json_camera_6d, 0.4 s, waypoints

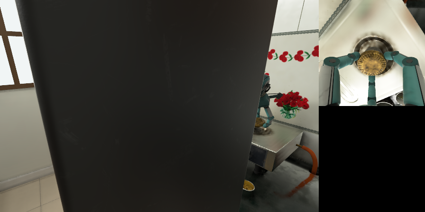R 469 74 796, 20 88 42, -53 46 -71, 67, tips 0 -42 152, 36 21 152, -37 21 152. Base. Camera 503, 0 -95 -30
{"arm": {"position": [0.469, 0.074, 0.796], "rotation": [0.824, 0.085, -0.560, -0.531, 0.458, -0.713], "gripper": 0.067, "thumb": [0.000, -0.042, 0.152], "index": [0.036, 0.021, 0.152], "middle": [-0.037, 0.021, 0.152]}, "base": [0.000, 0.000, 0.000]}

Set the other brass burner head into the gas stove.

{"arm": {"position": [0.475, 0.102, 0.805], "rotation": [0.822, 0.086, -0.563, -0.534, 0.460, -0.709], "gripper": 0.052, "thumb": [0.000, -0.031, 0.150], "index": [0.024, 0.014, 0.149], "middle": [-0.023, 0.011, 0.149]}, "base": [0.000, 0.000, 0.000]}
